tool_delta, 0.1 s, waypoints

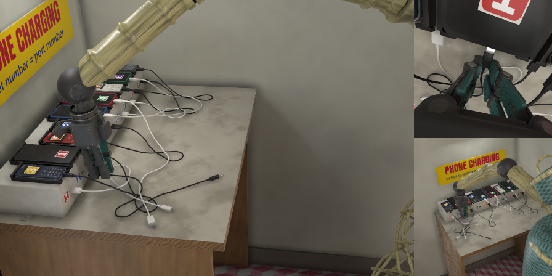R -295 749 1092, 10 99 -2, 17 0 99, 15. Base. Camera 802, -2 52 85, 100 4 0

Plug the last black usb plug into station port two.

R509500496500501500485 B500500500
